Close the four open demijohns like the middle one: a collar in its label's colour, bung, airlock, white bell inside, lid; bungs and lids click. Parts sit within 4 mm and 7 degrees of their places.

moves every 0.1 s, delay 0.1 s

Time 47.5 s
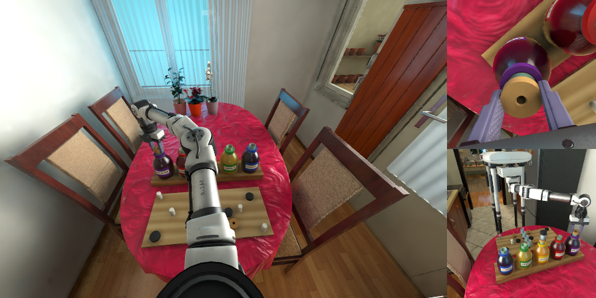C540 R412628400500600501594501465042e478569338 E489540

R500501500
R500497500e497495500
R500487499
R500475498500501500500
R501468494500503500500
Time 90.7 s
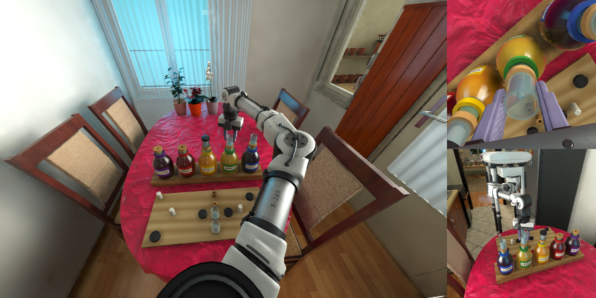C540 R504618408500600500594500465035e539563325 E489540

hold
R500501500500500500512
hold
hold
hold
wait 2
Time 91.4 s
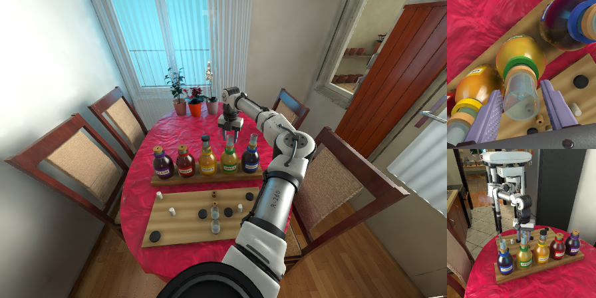C540 R504618408500600500594500465047e539563325 E489540

R500492500
R500480500
R497467498
R493459494e495479497
R489465488500500500504e499479494
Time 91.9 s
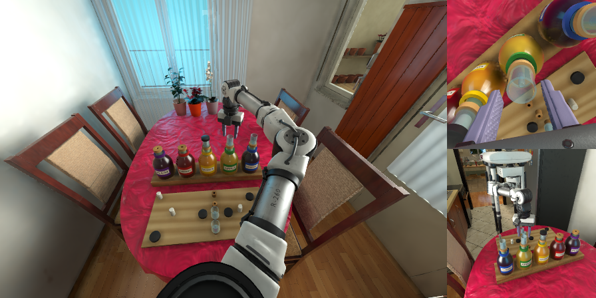C540 R503608407500600500594500465047e538560325 E489540

R486483481
R485503472
R487518463
R489526457e529504479
R490530455e528506479
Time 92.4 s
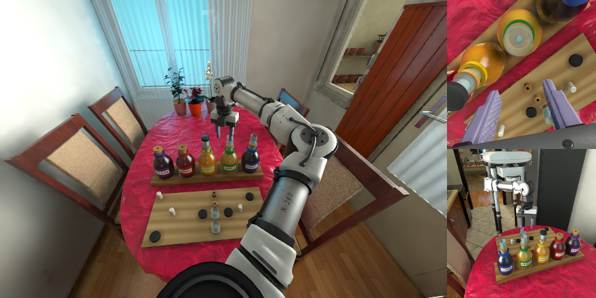C540 R497606393501600500594500465051e544555319 E489540

R491531455e525507480
R491533456e522508482
R492533457e520509483
R492533456e518510484
R493533457500500500500e516510485
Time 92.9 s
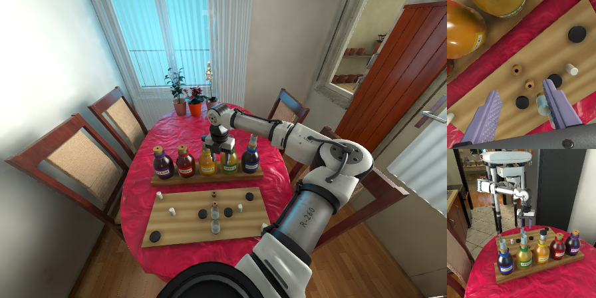C540 R492623370500600500594500465051e557558309 E489540

R493534457e515510486
R493534458e513511488
R493535458e511512490
R493536460e508513493
R493537461e507515495
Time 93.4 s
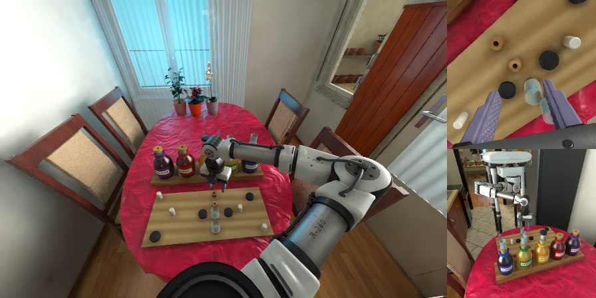C540 R488641347500600500594500465051e564564302 E489540

R495534468e505515497
R496528479
R498519489
R499509496
hold
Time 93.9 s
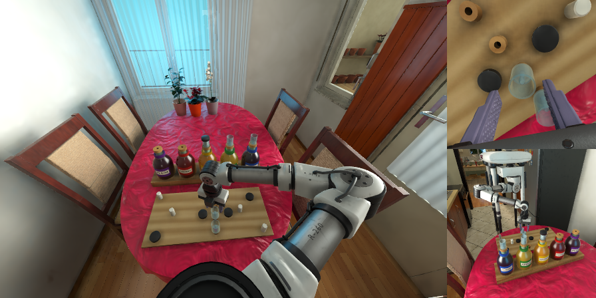C540 R486655335500600500594500465051e566571301 E489540

hold
R500510500
R501521500
R501525500
R501521500
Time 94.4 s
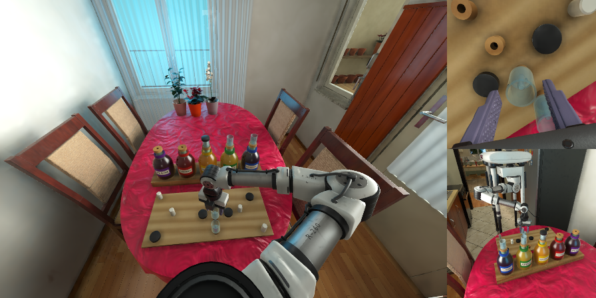C540 R486661334500600500594500465051e566574302 E489540

R500512500
R500504500
hold
R500500500500500500481
hold
hold
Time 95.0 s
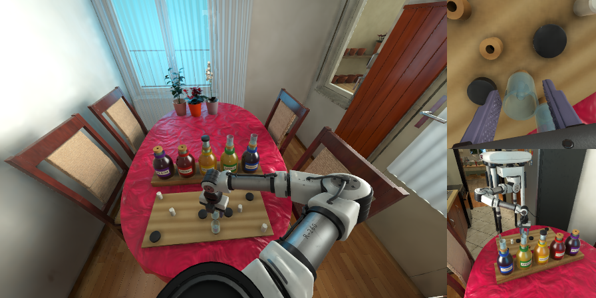C540 R486665335500600500594500465050e566578303 E489540

hold
R500498500
R500487500e500489499
R499475500500500500496e500481498
R497468504
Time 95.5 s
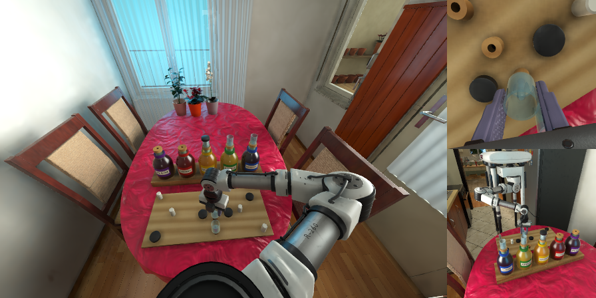C540 R486661335500600500594500465035e566576302 E489540

R493466511
R486465521
R480465529
R477466534e478484523
R476467536
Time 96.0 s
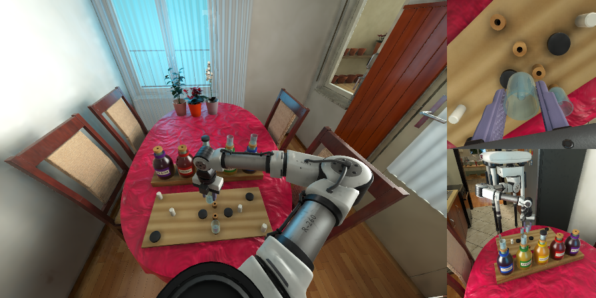C540 R480644344500600500594500465035e561568307 E489540

R476468536
R476470537
R476471537
R475471537e469489521
R475471537e468488519
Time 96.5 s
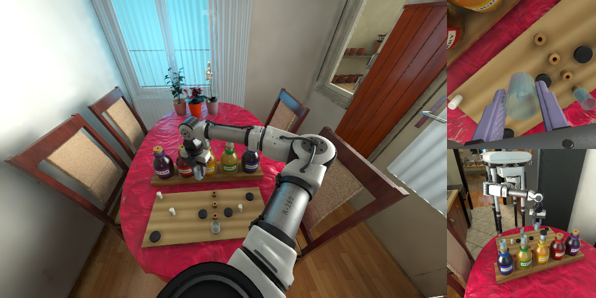C540 R467627364500600499594499465035e547562319 E489540

R476472538e466490519
R475473538500500501500e465493518
R475473538e462493517
R474475539e458495517
R474477540e454496516
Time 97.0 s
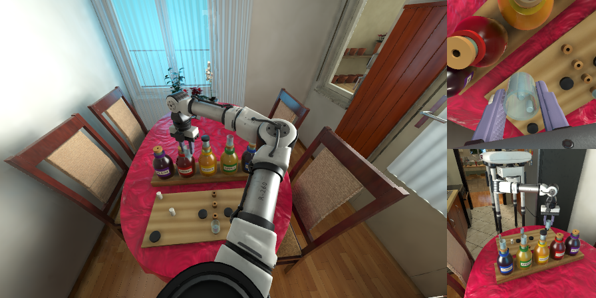C540 R453612386500600499594500465035e524557331 E489540

R475484538e454499514
R478491535
R484502526
R491510515
R497510507
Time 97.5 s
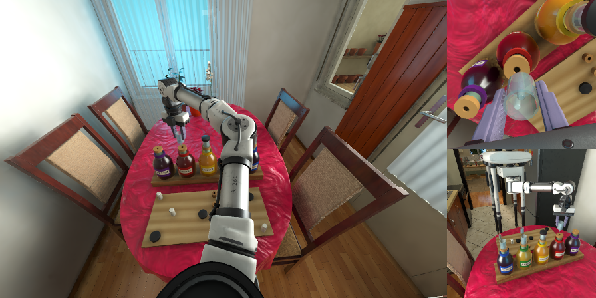C540 R443608401500600499594500465035e506558336 E489540

hold
hold
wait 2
R500502501
R500505501
R500509501
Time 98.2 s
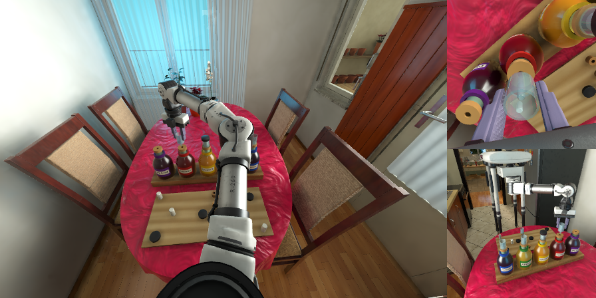C540 R443610402500600500594500465035e504560337 E489540

R501510501
R501512500
R500513500
R500512500
R500509500
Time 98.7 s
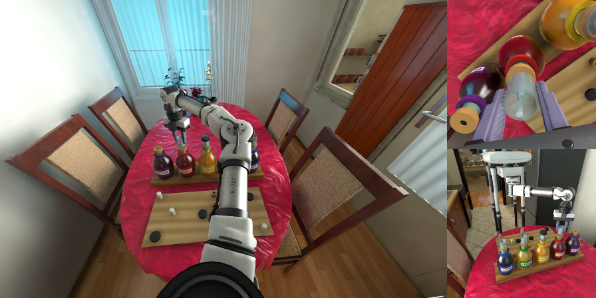C540 R443616402500600500594500465035e505563337 E489540

R500505500
hold
hold
R500501500500500500512
hold
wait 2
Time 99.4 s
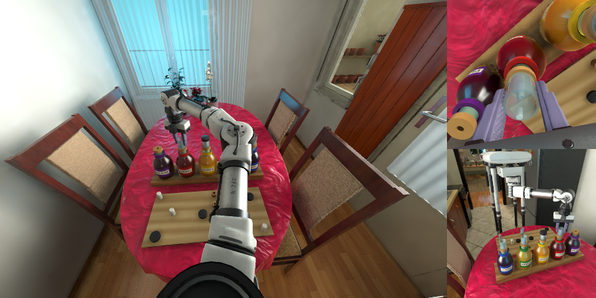C540 R443618402500600500594500465041e505564338 E489540

hold
hold
R500492500e498493499
R500479500e496486498
R500465498
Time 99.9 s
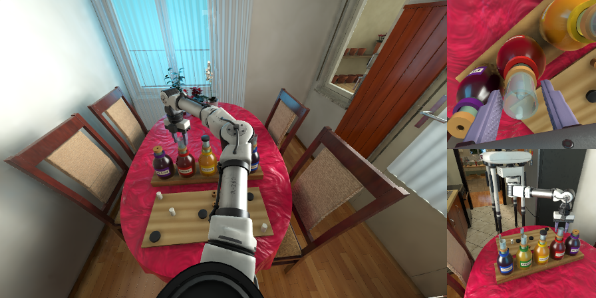C540 R443616402500600500594500465047e505563337 E489540

R500458493
R503466487500500500504
R508485479
R514505470e535494491
R520517462e545497487
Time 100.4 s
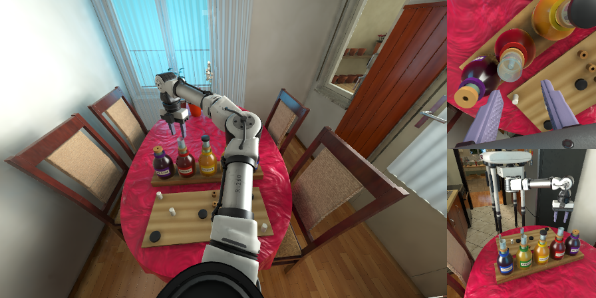C540 R445602396500600500594500465047e508555335 E489540

R524523457e548501485
R524526455e546505484
R524527456e544506482
R525528456e540506481
R525528457
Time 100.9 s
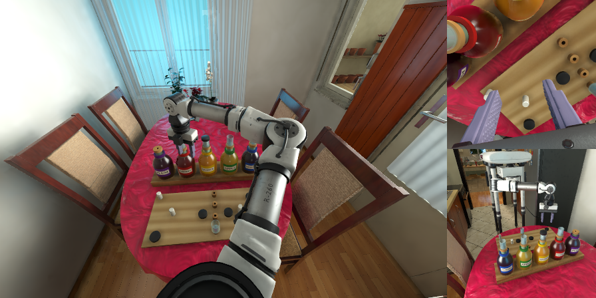C540 R457614373500600500594500465051e532556327 E489540

R525529457500500500500
R525529457e533508478
R525529457e530507477
R525529457e529508476
R525529458e527509475
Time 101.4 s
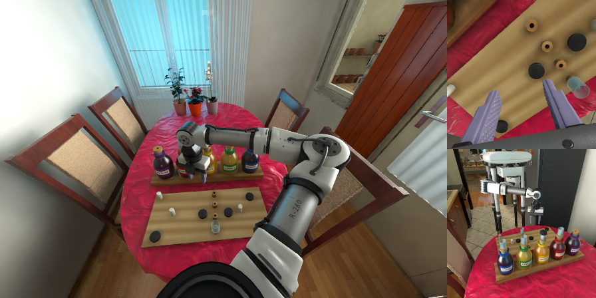C540 R470629350500600501594501465051e551559316 E489540

R525529458499500499500
R524530458
R523532459
R523534461500500500500e522512473
R520531467e516510477
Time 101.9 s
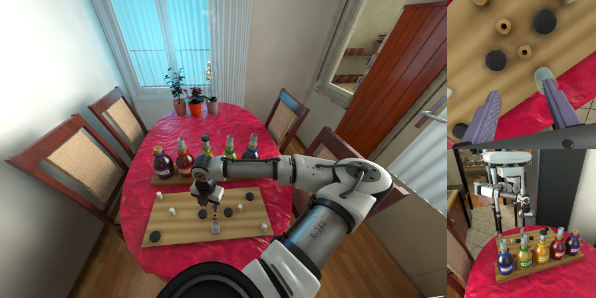C540 R483647326500600500594500465051e567567299 E489540

R514526477
R507518488
R503509495
hold
hold
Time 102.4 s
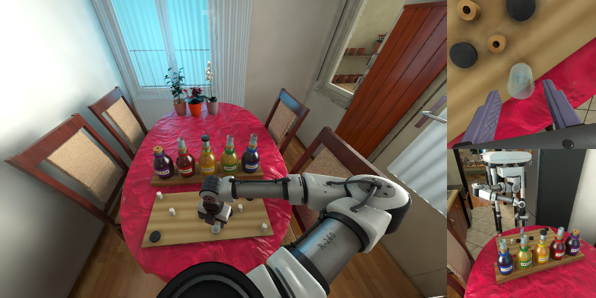C540 R487655319500600500594500465051e570570294 E489540

hold
R500511501
R500521501
R500525501
R500521501
R500512500
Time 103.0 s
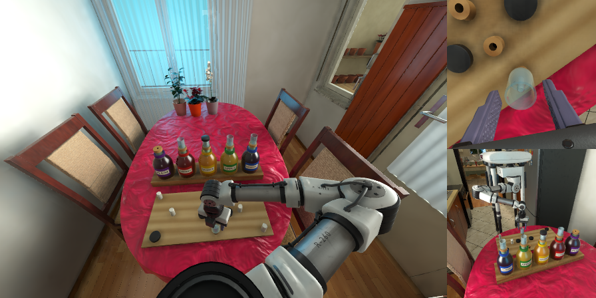C540 R487662319500600500594500465051e570575296 E489540

hold
hold
R500500500500500500481
hold
hold
hold
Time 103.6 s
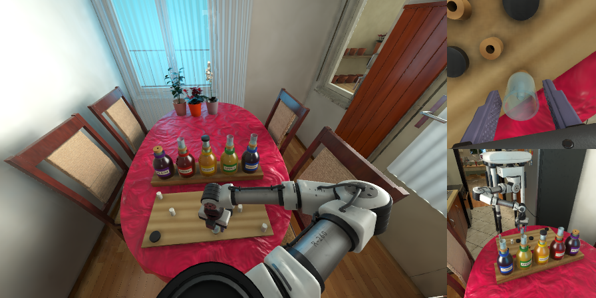C540 R487665320500600500594500465051e570577296 E489540

hold
hold
R500498500
R500487500500500500496e499489499
R499474501e500481497
R495462504e498476499
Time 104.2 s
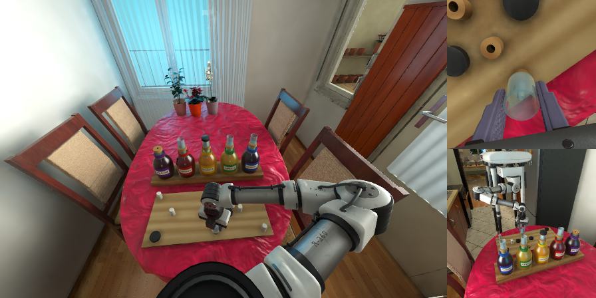C540 R487663320500600500594500465035e570575296 E489540

R490457510e494476504
R481459519
R474463526
R469467531
R467471533
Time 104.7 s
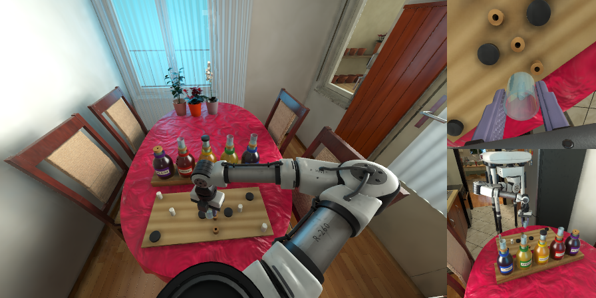C540 R480642327500600500594500465035e565564302 E489540

R467473535e469489531
R466475535e468489529
R465476535e466491528
R466477535e466493526
R466478536e465494524
